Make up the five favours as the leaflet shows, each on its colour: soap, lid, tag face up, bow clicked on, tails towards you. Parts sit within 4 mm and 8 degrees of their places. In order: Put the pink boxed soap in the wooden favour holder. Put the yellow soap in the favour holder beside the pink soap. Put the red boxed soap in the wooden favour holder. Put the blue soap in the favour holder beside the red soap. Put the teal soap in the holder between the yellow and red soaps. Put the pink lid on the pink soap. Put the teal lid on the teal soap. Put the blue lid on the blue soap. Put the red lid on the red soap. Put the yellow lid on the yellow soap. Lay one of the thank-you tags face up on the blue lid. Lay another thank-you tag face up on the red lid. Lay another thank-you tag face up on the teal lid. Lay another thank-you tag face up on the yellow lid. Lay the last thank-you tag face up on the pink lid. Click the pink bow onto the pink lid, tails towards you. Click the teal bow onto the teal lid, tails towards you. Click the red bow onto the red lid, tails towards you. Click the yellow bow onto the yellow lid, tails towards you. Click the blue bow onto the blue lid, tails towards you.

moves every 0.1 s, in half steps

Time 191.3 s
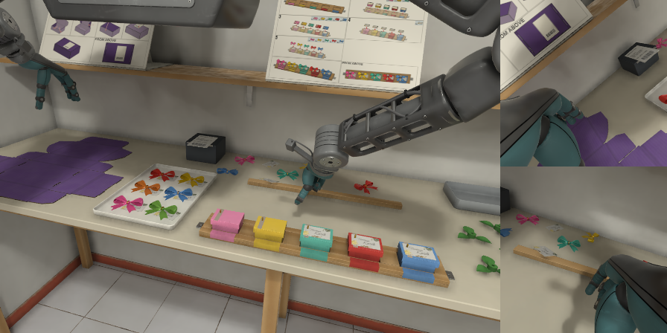C525 R541602431474596509539502592043t515507619i515587620m506544574r490540566e590498350 L364558474500600500464500407096t515512623i521394624m504394625r487393622e378506367

R485510604501512502500
R486510606501512502500
R486510606502514503500e470570554
R484510605502514503500e468566561
R485508607503514501500e462562564
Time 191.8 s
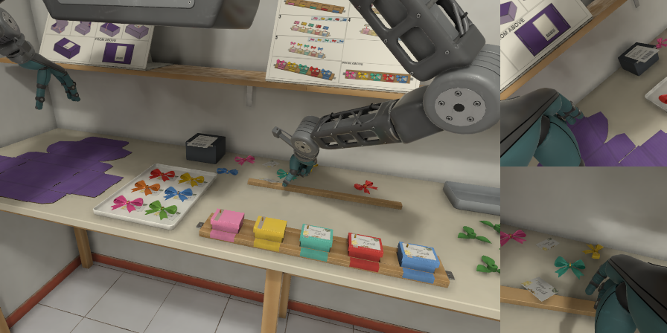C525 R536605462472595514550502586043t515507619i515587620m506544574r490540566e582517363 L364558474500600500464500407096t515512623i521394624m504394625r487393622e378506367

R485508604503512501500
R485510604501512502500
R486510606501514502500
R485510607503514501500
R485512604503514501500e450534582
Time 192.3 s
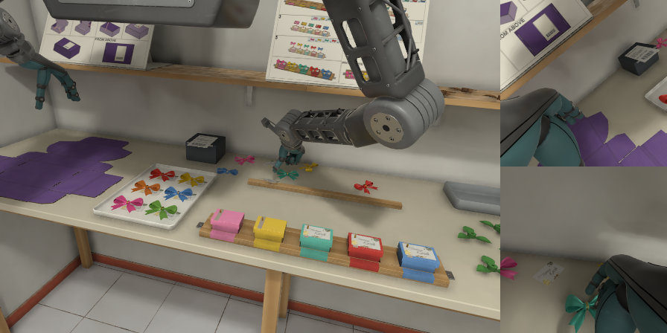C525 R533607488473595518559502580043t515507619i515587620m506544574r490540566e570531382 L364558474500600500464500407096t515512623i521394624m504394625r487393622e378506367

R487514598501512502500
R488512593501512502500
R488510579503510501500
R490510563502508499500
R495508544500506500500
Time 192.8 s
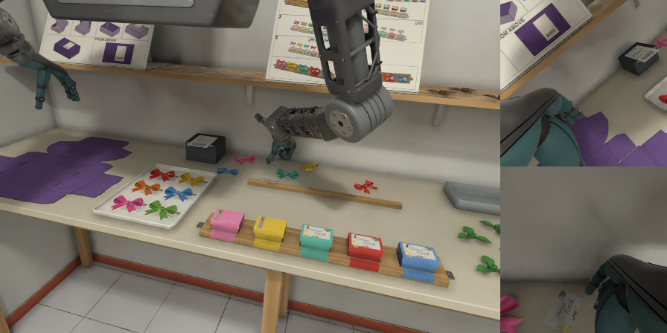C525 R529611512474594522567502574043t515507619i515587620m506544574r490540566e557536401 L364558474500600500464500407096t515512623i521394624m504394625r487393622e378506367

R497504528
R499502513
hold
hold
hold
R496504505502502499500
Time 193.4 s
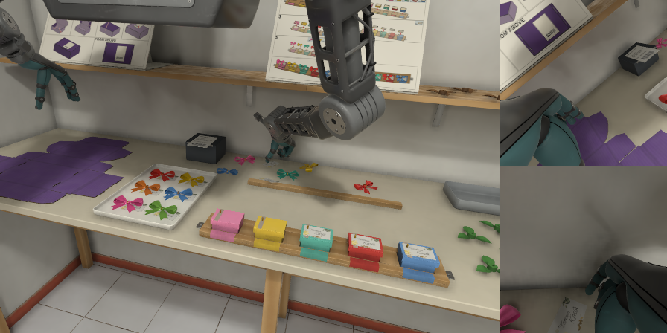C525 R529611515474594522568502573043t515507619i515587620m506544574r490540566e555536405 L364558474500600500463500407096t515512623i521394624m504394625r487393622e378506367

R493510511
R492516510500502500500
R494520506
R499518503
R500514500t499502498i500498498
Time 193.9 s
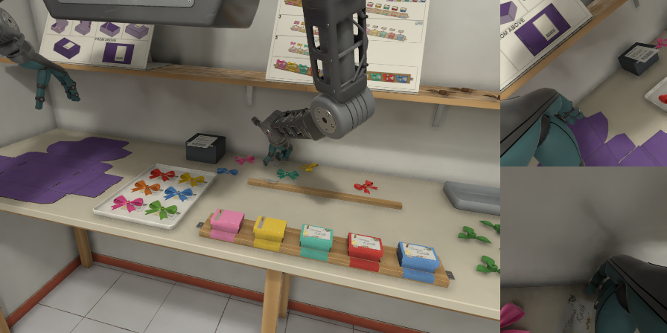C525 R528616517474594523569501572043t515507619i515587620m506544574r490540566e551537407 L364558474500600500463500407096t515512623i521394624m504394625r487393622e378506367

R500514500t500504500i501496500
R502516499t500501498i500497496e500498507
R500514500t500502500i500499500
R502516499t500505500i500496500m500500499r500500499
R499516498t499510499i501492499m500500497r500500497
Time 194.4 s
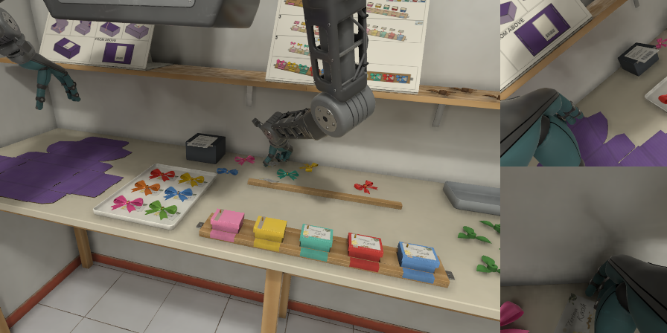C525 R528617517474594523569502573040t517508618i515582618m506544574r490540565e551536408 L365558474500600500463500407096t515512623i521394624m504394625r487393622e378506367

R499518498t499512498i501491498
R498520497m500500497r500500497
Rm500500497r500500497
Rt499508499m500500497
Ri500499499m500500497r500500497
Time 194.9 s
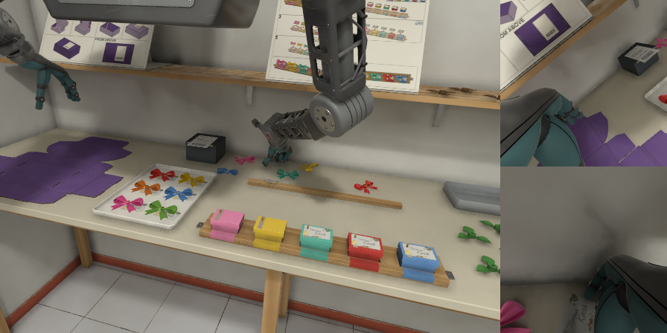C525 R527618517473594522569502573033t517511615i516575615m506544569r490540561e551536409 L364558474500600500464500407096t515512623i521394624m504394625r487393622e378506367

R502510496t499509499i500499499m500500497r500501497
R504502495t499510499i500498499m500500497
R505492497
R503482498t499507499i501495498m500500497r500501498
R500472493502502499500
